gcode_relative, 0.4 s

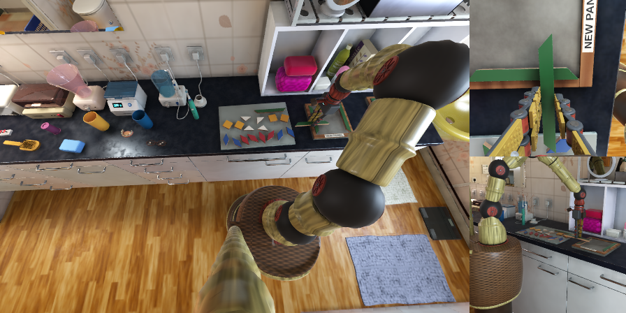R 565 -197 68, 0 1 -100, -98 -17 0, 20. Camera 34 194 812, 36 3 -93, 9 -100 0

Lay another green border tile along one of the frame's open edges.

G91 G1 X-17.8 Y-87.0 Z-7.0 A0.1 B-0.1 C-0.6 S16.6
